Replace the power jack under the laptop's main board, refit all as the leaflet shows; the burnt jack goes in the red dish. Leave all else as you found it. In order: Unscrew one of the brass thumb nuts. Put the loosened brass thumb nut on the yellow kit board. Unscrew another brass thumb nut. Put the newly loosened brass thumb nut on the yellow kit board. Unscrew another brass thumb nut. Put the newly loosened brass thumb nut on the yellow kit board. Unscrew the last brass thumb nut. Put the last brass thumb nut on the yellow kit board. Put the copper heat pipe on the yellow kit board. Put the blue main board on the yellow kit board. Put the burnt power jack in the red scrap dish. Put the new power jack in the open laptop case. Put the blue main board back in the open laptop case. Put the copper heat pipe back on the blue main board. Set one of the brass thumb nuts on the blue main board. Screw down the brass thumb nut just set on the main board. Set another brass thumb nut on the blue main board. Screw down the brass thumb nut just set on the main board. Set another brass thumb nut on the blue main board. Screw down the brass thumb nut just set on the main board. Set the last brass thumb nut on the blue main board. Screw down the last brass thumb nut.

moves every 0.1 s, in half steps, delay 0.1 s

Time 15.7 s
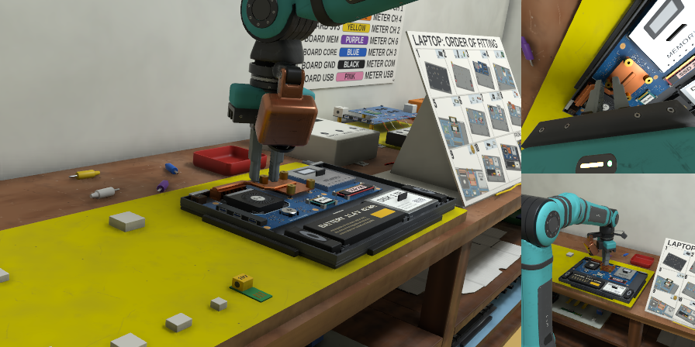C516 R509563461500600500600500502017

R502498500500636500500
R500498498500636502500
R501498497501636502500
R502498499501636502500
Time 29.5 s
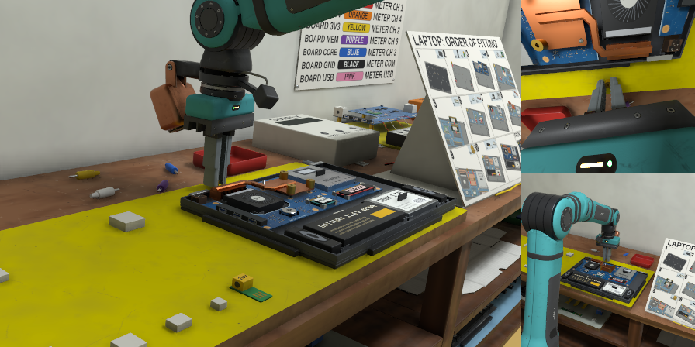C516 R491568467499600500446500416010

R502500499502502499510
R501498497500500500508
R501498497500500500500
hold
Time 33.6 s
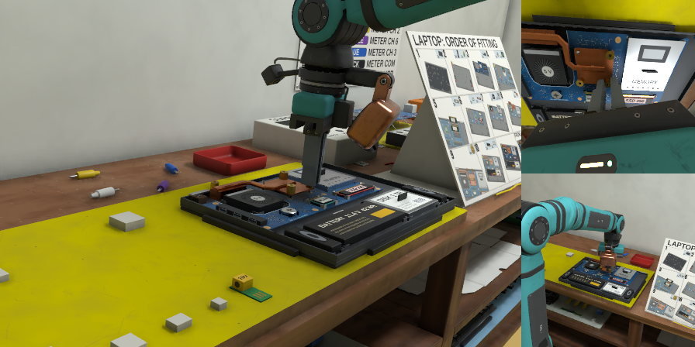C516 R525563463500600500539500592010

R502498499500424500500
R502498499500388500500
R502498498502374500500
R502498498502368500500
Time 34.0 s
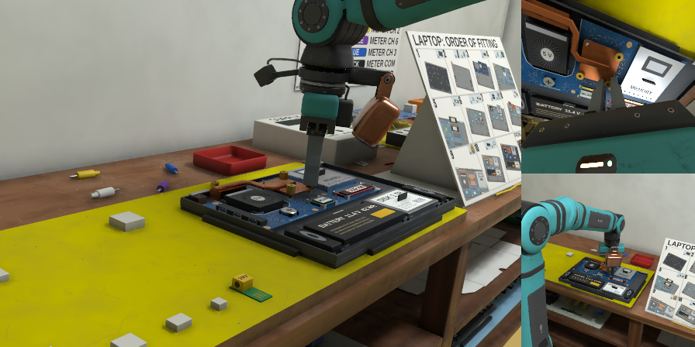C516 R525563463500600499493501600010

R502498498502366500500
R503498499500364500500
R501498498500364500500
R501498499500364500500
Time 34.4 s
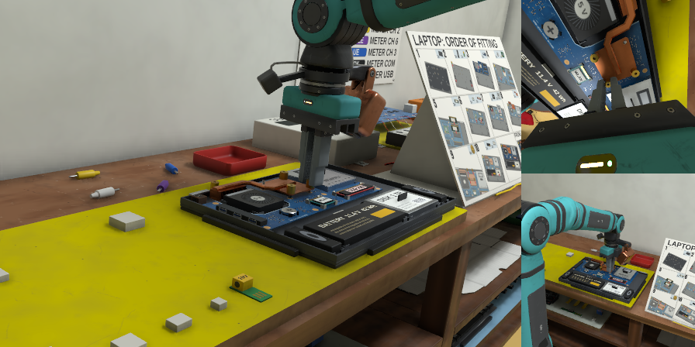C516 R525563463500600500416500554010

R502498499500364500500
R502498499500364500500
R502498500500364500500
R502498500500366500500
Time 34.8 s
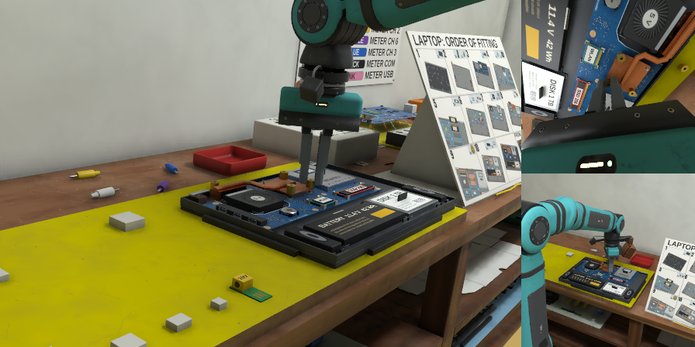C516 R525563463500600500401500483010

R501498498500366500500
R501498498500364500500
R501498498499364502500
R502498499498364501500
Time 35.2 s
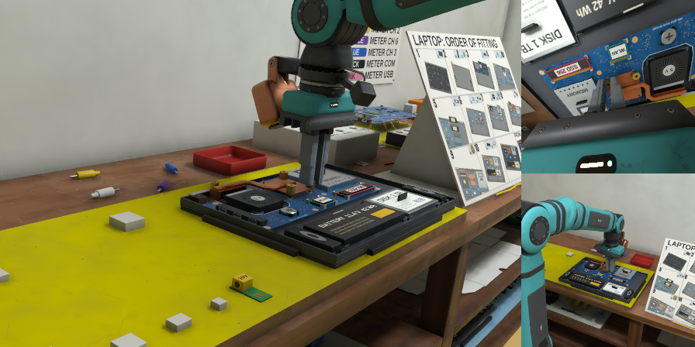C516 R525563463500600500446501416010

R502498499500364500500
R502498499500364500500
R502498498500364500500
R500498498500366500500
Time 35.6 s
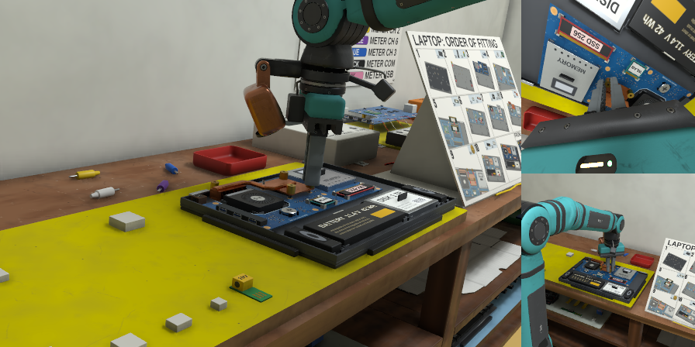C516 R525563463500600500537500407010

R501498498500364500500
R501498498500364500500
R501498499500364500500
R502498499500366500500
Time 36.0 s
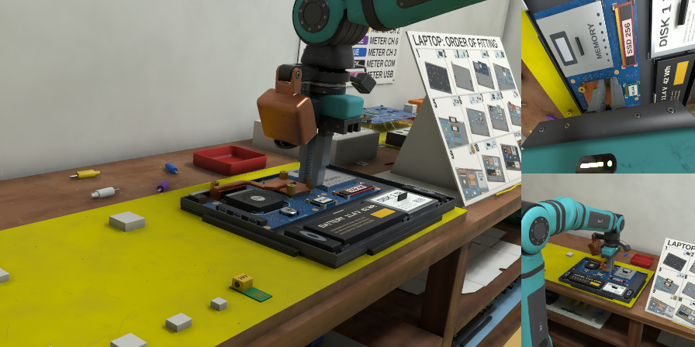C516 R525563463500600500589500455010

R502498499500366500500
R502498498500374498500
R502498498500388498510
R500498498500426498507
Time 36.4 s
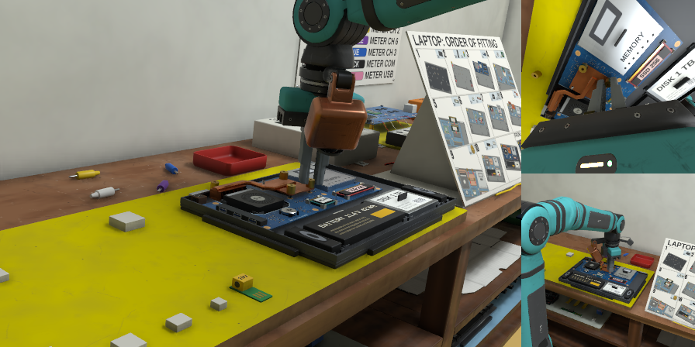C516 R525563463500600500594500533010

R501498498500464500500
hold
R501498498500506500500
R501498498500546500500
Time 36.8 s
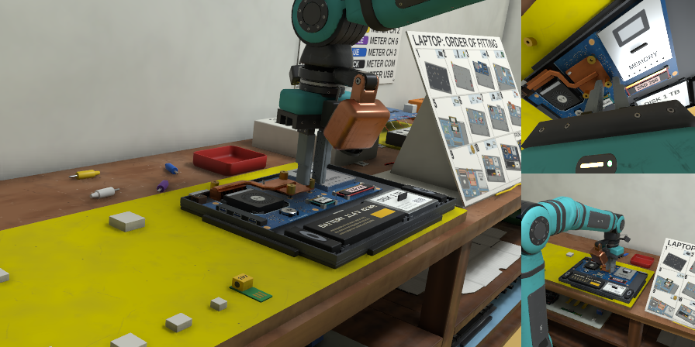C516 R525563463500600500584500554017

R501498498500590500500
R503498499500622500500
R503498499500632500500
R502498500500636500500
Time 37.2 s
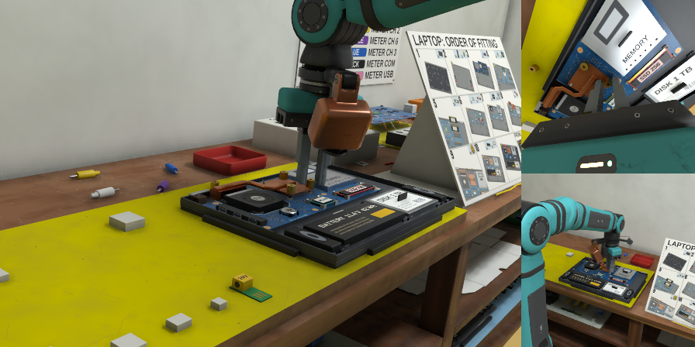C516 R525563463500600500600500504017

R500498500500636500500
R500498500500636500500
R501498497500636500500
R503496497501636502500
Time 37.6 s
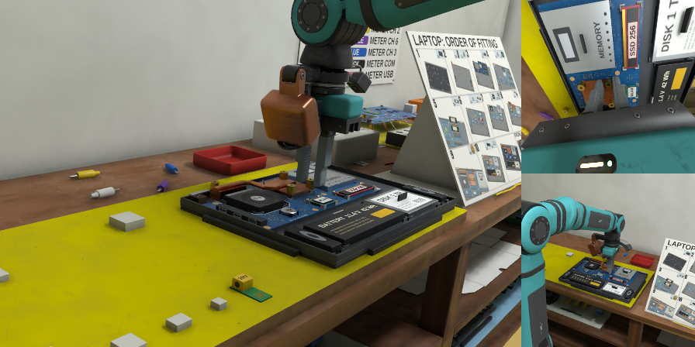C516 R525563463500600499570499428017

R502496497502636501500
R501498498502636501500
R500498498500634500500
R500498498500634500500
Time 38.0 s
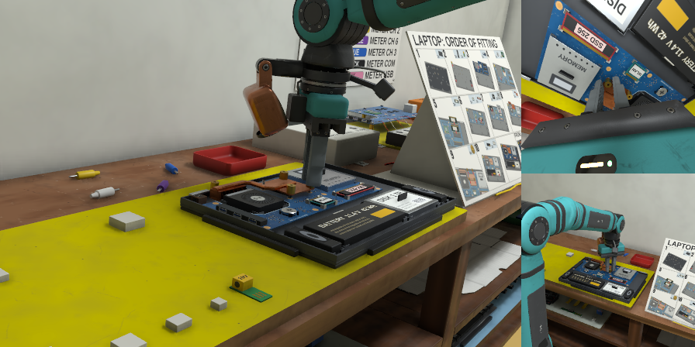C516 R525563463500600500483500401017

R502498500500636500500
R502498499500636500500
R502498499500636500500
R501498499500636500500
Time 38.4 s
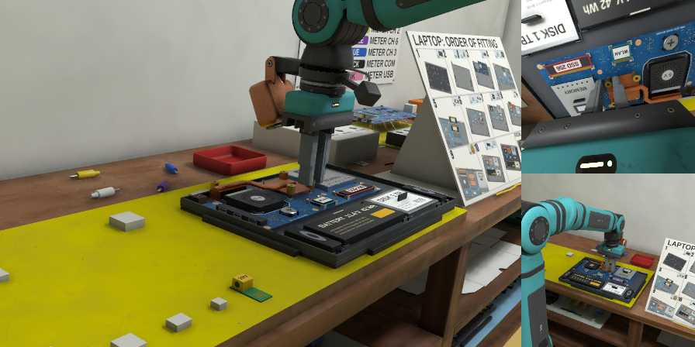C516 R526563463500600500416500446017

R501498498500636500500
R501498498500636500500
R500498498500634498500
R500498498500634498500
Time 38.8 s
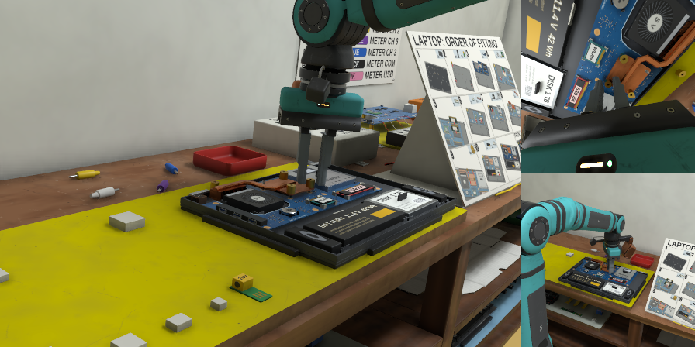C516 R526563463500600500404500527017

R502498499500626500500
R502498499500588500500
R502496499500544500500
hold
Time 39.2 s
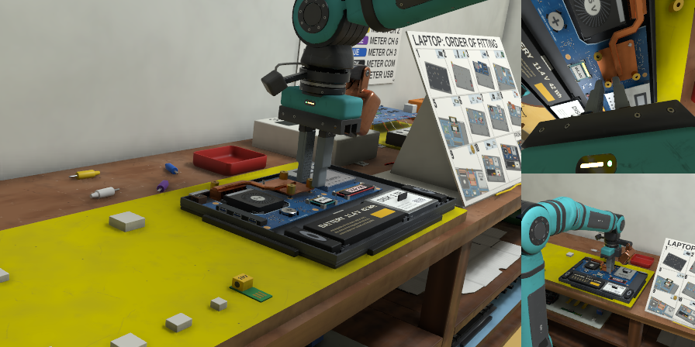C516 R526563463500600500435500576017

R501498498500502500482
hold
hold
hold
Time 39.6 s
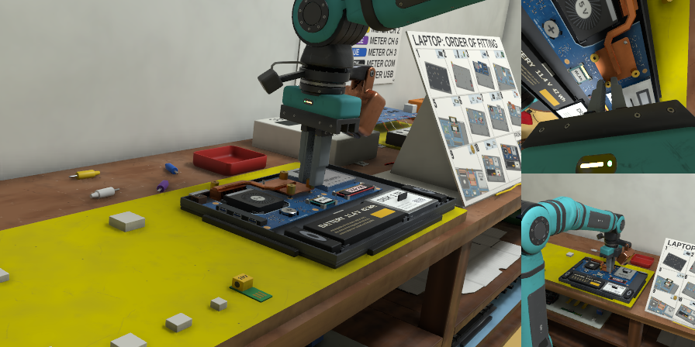C516 R525563463500600500436500576011

R501498498500492500500
R501498498500454500500
R501498498500410500500
R501498499500378500500
R502498499500368500500
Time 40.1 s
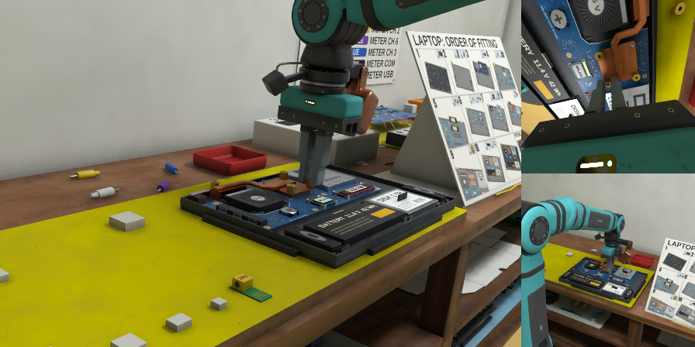C516 R525563463500600500414500551011

R502498499500366500500
R502498500500364500500
R502498498500364502500
R500498498500364500500
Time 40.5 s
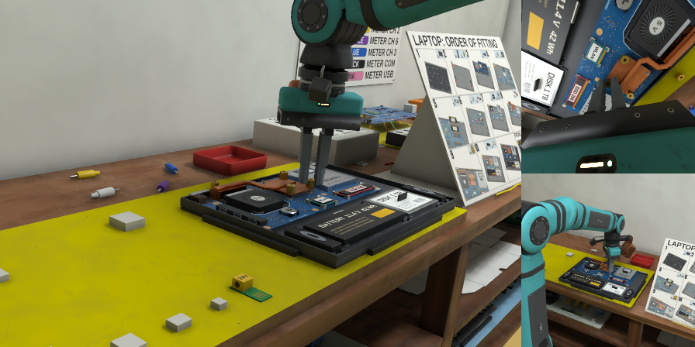C516 R525563463500600500408500461011

R501498498500364500500
R501498498500364500500
R501498499499364501500
R502498499498366501500
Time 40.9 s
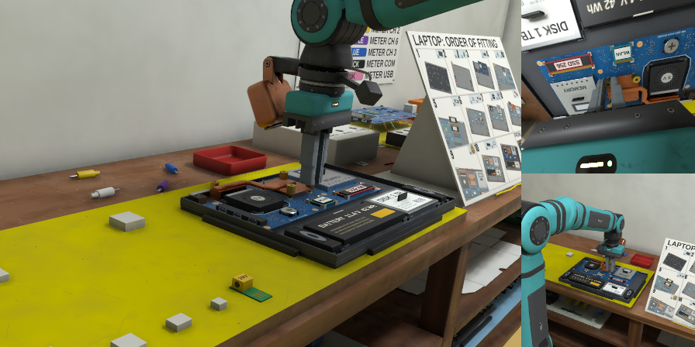C516 R525563463501600500458500409011

R502498499500366500500
R502498498500364500500
R502498498500364500500
R501498498500364500500
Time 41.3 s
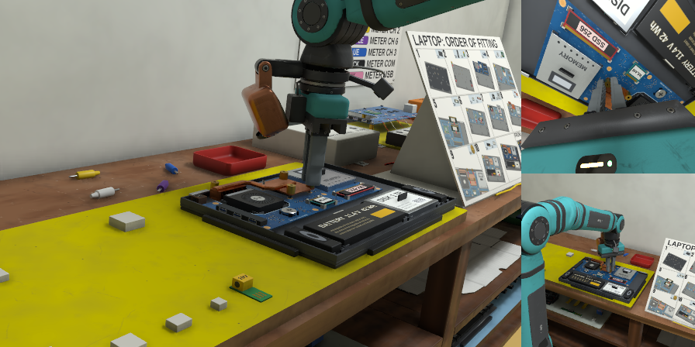C516 R525563463500600500539500408011

R501498498500364500500
R501498498500364500500
R502498499500364500500
R502498499500366500500
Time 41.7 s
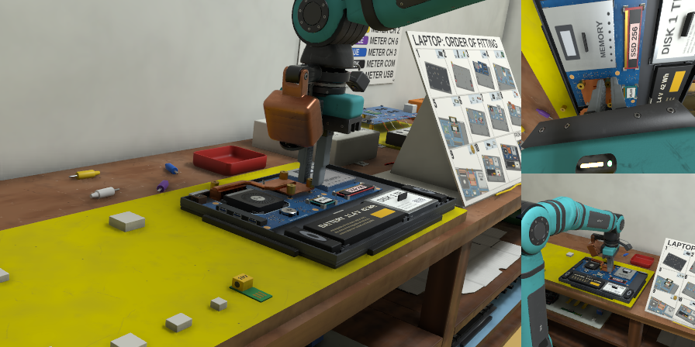C516 R525563463500600501595500467011

R502498500500366500500
R502498498500374500500
R500498498500410500500
hold
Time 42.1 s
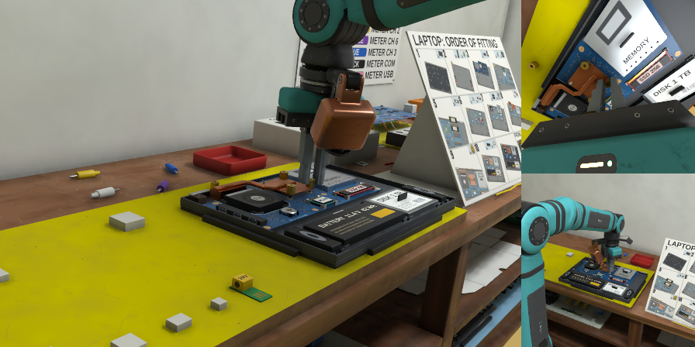C516 R525563463500600500587500550011

R501498498
hold
hold
R501498498500500500510
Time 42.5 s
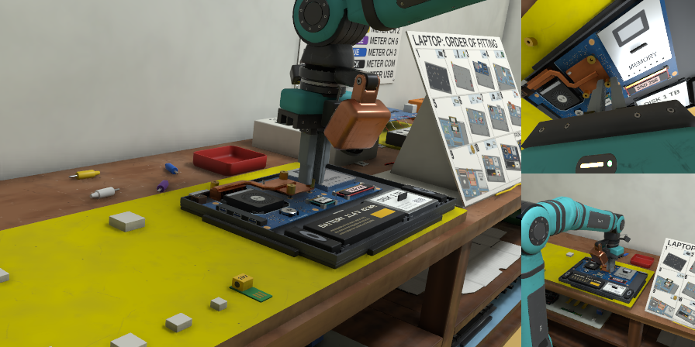C516 R525563463500600500584500555011

R501498498500500500506
hold
hold
R501498498500508500500
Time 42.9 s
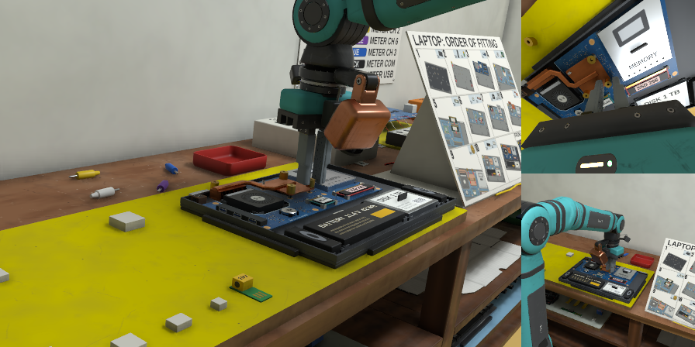C516 R525563463500600500584500555017

R501498498500546500500
R501498498500590500500
R503498499500622500500
R503498499500632500500
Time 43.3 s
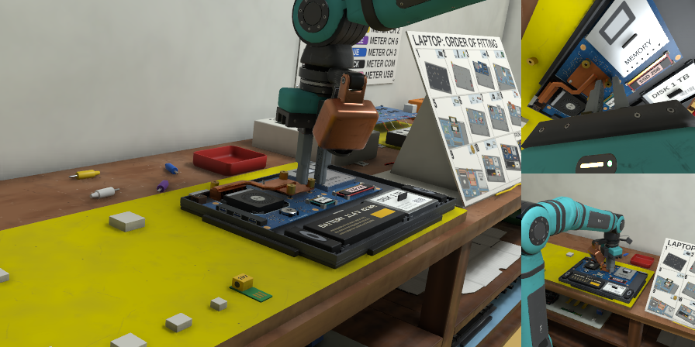C516 R525563463500600500600500504017

R502498500500634500500
R500498500500636500500
R500498500500636500500
R501498497500636500500
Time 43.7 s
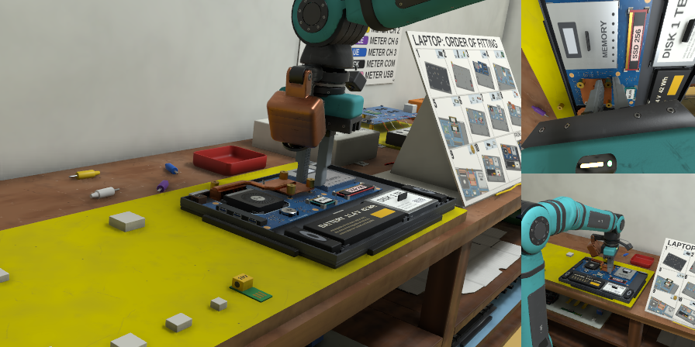C516 R525563463500600500577500436017

R503498497500636500500
R501498498502636501500
R501498498502636501500
R500498498502636500500
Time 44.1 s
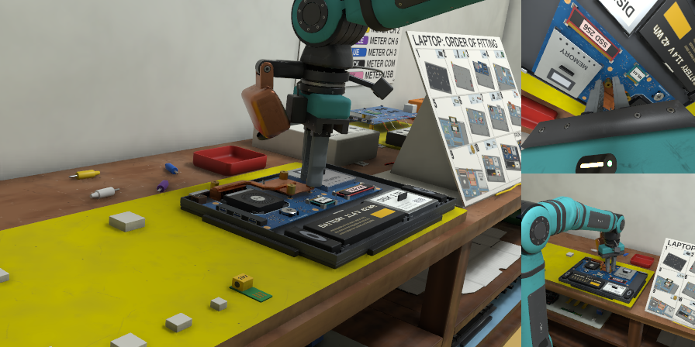C516 R525563463500600500504500400017

R502498498500634500500
R502498500500634500500
R502498499500636500500
R501498497501636502500
